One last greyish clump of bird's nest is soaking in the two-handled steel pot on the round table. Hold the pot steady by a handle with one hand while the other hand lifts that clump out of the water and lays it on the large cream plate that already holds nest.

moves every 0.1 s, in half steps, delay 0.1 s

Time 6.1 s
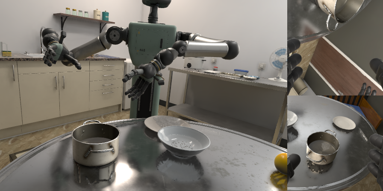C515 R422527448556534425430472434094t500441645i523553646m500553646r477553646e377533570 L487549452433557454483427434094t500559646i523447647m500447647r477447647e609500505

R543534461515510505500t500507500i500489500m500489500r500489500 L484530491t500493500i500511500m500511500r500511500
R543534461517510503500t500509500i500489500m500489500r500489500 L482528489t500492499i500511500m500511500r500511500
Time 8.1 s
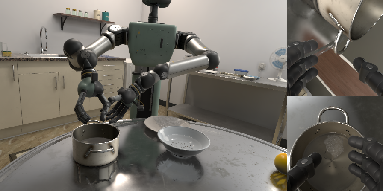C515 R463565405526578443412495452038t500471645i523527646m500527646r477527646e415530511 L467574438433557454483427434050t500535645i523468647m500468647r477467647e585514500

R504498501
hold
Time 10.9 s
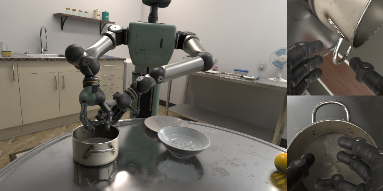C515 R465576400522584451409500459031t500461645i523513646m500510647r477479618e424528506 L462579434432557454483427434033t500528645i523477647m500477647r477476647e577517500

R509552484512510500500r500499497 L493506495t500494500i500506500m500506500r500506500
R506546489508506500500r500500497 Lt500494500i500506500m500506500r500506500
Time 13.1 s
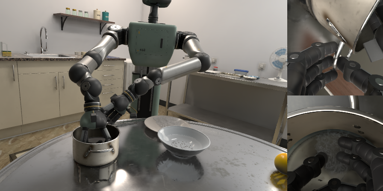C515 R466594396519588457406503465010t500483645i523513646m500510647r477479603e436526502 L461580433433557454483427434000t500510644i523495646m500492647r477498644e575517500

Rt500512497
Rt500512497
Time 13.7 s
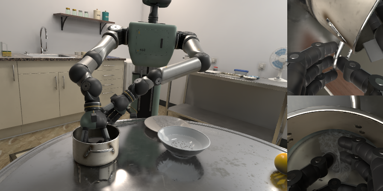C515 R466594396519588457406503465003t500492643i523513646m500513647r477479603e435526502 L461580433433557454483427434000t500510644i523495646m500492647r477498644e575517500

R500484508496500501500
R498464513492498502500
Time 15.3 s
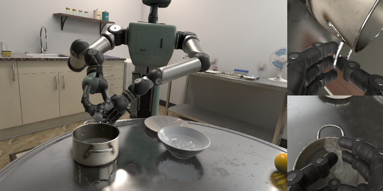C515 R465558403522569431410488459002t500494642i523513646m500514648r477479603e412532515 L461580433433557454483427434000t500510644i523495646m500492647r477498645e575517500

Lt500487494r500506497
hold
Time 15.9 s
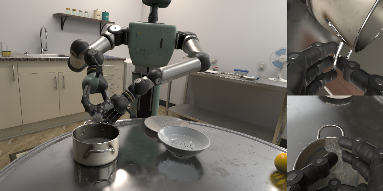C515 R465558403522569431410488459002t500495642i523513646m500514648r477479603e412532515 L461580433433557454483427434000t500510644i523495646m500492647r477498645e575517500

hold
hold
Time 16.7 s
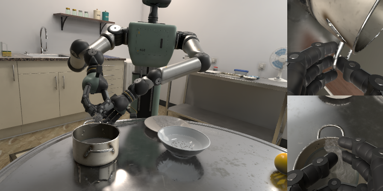C515 R465558403522569431410488459002t500495642i523513646m500514648r477479603e412532515 L461580433433557454483427434000t500510644i523495646m500492647r477498645e575517500

hold
hold
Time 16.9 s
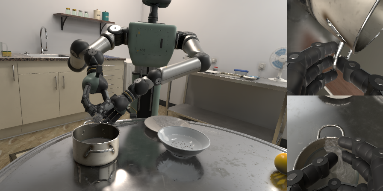C515 R465558403522569431410488459002t500495642i523513646m500514648r477479603e412532515 L461580433433557454483427434000t500510644i523495647m500492647r477498645e575517500

hold
hold
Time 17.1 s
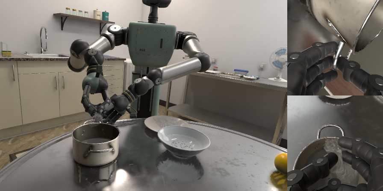C515 R465558403522569431410488459002t500495642i523513646m500514648r477479603e412532515 L461580433433558454483427434000t500510644i523495647m500492647r477498645e575517500

hold
hold
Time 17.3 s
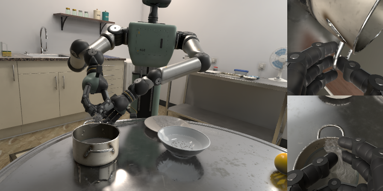C515 R465558403522569431410488459002t500495642i523513646m500514648r477479603e412532515 L461580433433558454483427434000t500510644i523495647m500492647r477498645e575517500

hold
hold
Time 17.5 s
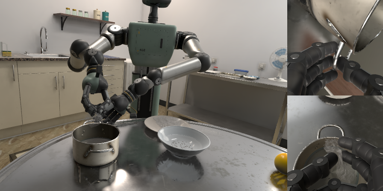C515 R465558403522569431410488459002t500495642i523513646m500514648r477479603e412532515 L461580433433558454483427434000t500510644i523495647m500492647r477498645e575517500

hold
hold
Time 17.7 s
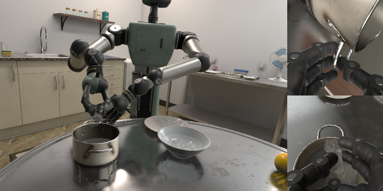C515 R465558403522569431410488459002t500495642i523513646m500514648r477479603e412532515 L461580433433558454483427434000t500510644i523495647m500492647r477498645e575517500

Lr500507496
hold
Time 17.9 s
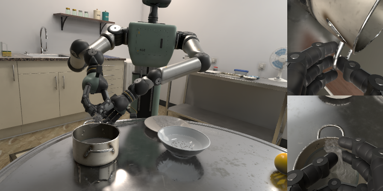C515 R465558403522569431410488459002t500495642i523513646m500514648r477479603e412532515 L461580433433557454483427434000t500510644i523495647m500492647r477498645e575517500

hold
hold
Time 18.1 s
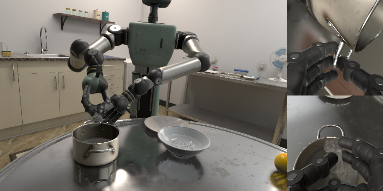C515 R465558403522569431410488459002t500495642i523513646m500514648r477479603e412532515 L461580433433558454483427434000t500510644i523495647m500493647r477498644e575517500

hold
hold
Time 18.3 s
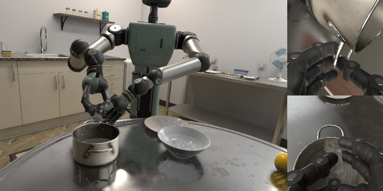C515 R465558403522569431410488459002t500495642i523513646m500514648r477479603e412532515 L461580433433558454483427434000t500510644i523495647m500493647r477498644e575517500

hold
R491496514498498500500
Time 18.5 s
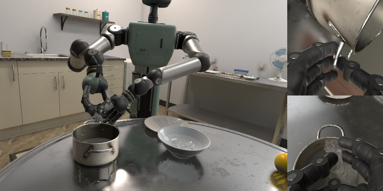C515 R465558403522569431410488459001t500495642i523513646m500514648r477479603e412532515 L461580433433558454483427434000t500510644i523495647m500493647r477498644e575517500

R477496527
R458498545500496500500
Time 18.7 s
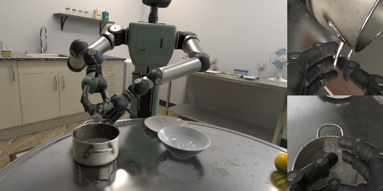C515 R462558406522568431410487458001t500495642i523513646m500514648r477479603e409533517 L461580433433557454483427434000t500510644i523495647m500493647r477498644e575517500

R449498559500492500500
R439502573498488502500
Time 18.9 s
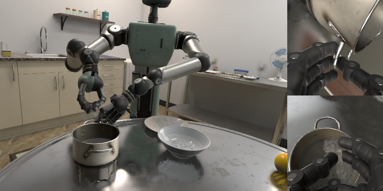C515 R456558412524568431411487456001t500495642i523513646m500514648r477479603e403534523 L461580433433558454483427434000t500510644i523495647m500493647r477498644e575517500

R437506582498486502500
R440512589498484502500
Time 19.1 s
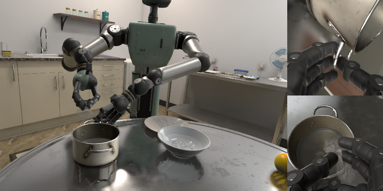C515 R449559420527568432414486452001t500495642i523513646m500514648r477479603e395534531 L461580433433558454483427434000t500510644i523495647m500493647r477498644e575517500

R449518594498480502500e427484592
R464526597496476501500 Lr500508496
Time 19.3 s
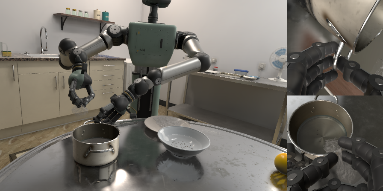C515 R442562433532568434419484444001t500495642i523513646m500514648r477479603e387532541 L461580433433558454483427434000t500510644i523495647m500493647r477498644e575517500

R481530598496472501500
R505532597496470503500
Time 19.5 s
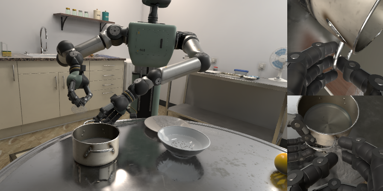C515 R441566444539567437425483436001t500495642i523513646m500514648r477479603e380530553 L461580433433558454483427434000t500510644i523495647m500493647r477498644e575517500

R527530593495468503500
R550528586495466503500
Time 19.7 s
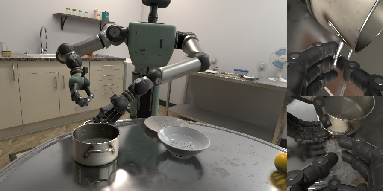C515 R444568451544566439432481430001t500495642i523513646m500514648r477479603e376527560 L461580433433558454483427434000t500510644i523495647m500493647r477498644e575517500

R567524578496466501500
R579518568496468501500
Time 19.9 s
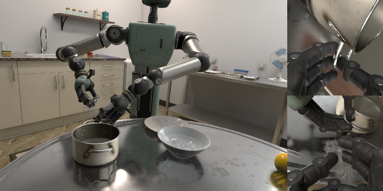C515 R451571460551566444441479422001t500495642i523513646m500514648r477479603e375526564 L461580433433557454483427434000t500510644i523495647m500493647r477498644e575517500

R587510558494470501500
R594504551494472501500
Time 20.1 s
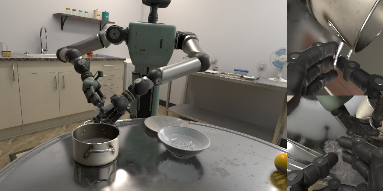C515 R460573466557565449451477416001t500495642i523513646m500514648r477479603e376528564 L461580433433558454483427434000t500510644i523495647m500493647r477498644e575517500

R597500546496474501500
R600496539496474501500
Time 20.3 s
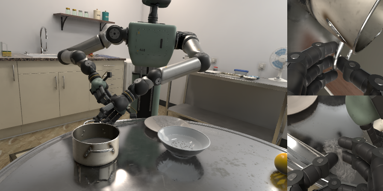C515 R471573471561564454459475412001t500495642i523513646m500514648r477479603e379533562 L461580433433558454483427434000t500510644i523495647m500493647r477498644e575517500

R601494535496476501500
R602494531496476501500
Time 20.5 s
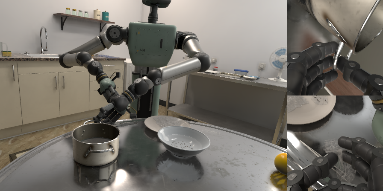C515 R485573476566564460470473408001t500495642i523513646m500514648r477479603e383538557 L461580433433558454483427434000t500510644i523495647m500493647r477498644e575517500

R603494526496478501500
R604498522496480501500 Li500505498r500509495
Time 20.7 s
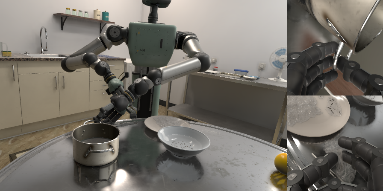C515 R493572478568563463476472407001t500495642i523513646m500514648r477479603e389543552 L461580433433558454483427434000t500509644i523495647m500493647r477498644e575517500

R604504518496480499500
R600520509498482498500
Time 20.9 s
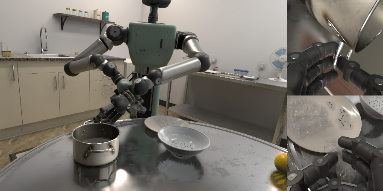C515 R507574480572562469485471406001t500495642i523513646m500514648r477479603e396548546 L461580433433558454483427434000t500510644i523495647m500493647r477498644e575517500

R590536500498486500500
R564546491498490500500
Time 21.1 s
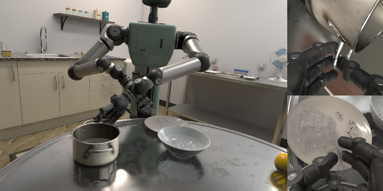C515 R515577480573563472488470405001t500495642i523513646m500514648r477479603e404553542 L461580433433558454483427434000t500510644i523495647m500493647r477498644e575517500

R536548489498494500500
R518542488
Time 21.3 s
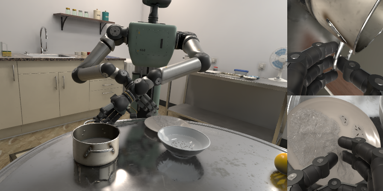C515 R520584478573563473491470405001t500495642i523513646m500514648r477479603e408555542 L461580433433558454483427434000t500510644i523496646m500493647r477499644e575517500

R509530492
R504514497
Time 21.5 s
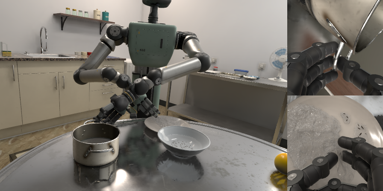C515 R520587477573563473491470405001t500495642i523513646m500514648r477479603e410557542 L461580433433558454483427434000t500509644i523496646m500493647r477499644e575517500

hold
hold
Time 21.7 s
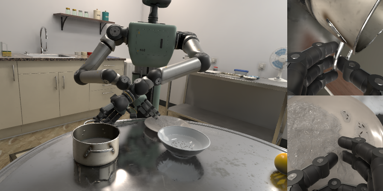C515 R520587477573562473491470405001t500495642i523513646m500514648r477479603e410557542 L461580433433558454483427434000t500509644i523496646m500494647r477499644e575517500

hold
hold
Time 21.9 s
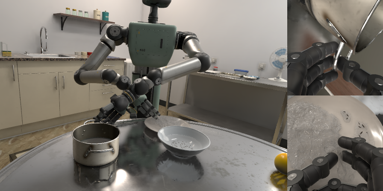C515 R520587477573562473491470405001t500495642i523513646m500514648r477479603e410557542 L461580433433558454483427434000t500509644i523496646m500494647r477499644e575517500

hold
Rt500489502i500505500m500504499
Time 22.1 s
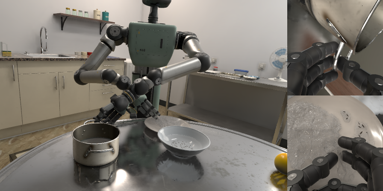C515 R520587477573562473491470405001t500495642i523513646m500514648r477479603e410557542 L461580433433558454483427434000t500509644i523496646m500494647r477499644e575517500

Rt500490502
Rt500490502i500505500
